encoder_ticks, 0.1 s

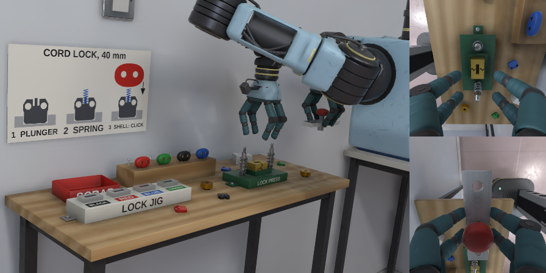R joints 110 58 -99 129 -77 89 70, 365 -178 146, 0 0 -100, -100 0 0, 29, tips 19 -23 130, 19 23 131, -19 23 131, -19 -23 131. L joints 116 36 -108 120 -73 78 78, 377 88 130, 0 0 -100, 100 0 0, 45, tips 19 31 131, 19 -31 131, -19 -31 131, -19 31 131. Torso joints 643. Base. Camera -417 1114 360, 68 -71 -19, -71 -70 9
3297,2708,919,3512,1170,3065,2841,29,19,-23,130,19,23,131,-19,23,131,-19,-23,131,3368,2457,815,3410,1218,2935,2941,45,19,31,131,19,-31,131,-19,-31,131,-19,31,131,643,0,0,2048

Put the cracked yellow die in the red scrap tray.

3298,2708,919,3512,1171,3066,2842,14,19,2,120,19,-15,110,-19,-15,110,-19,15,110,3356,2454,803,3413,1200,2920,2945,44,19,30,131,19,-29,131,-19,-29,131,-19,29,131,643,0,0,2048
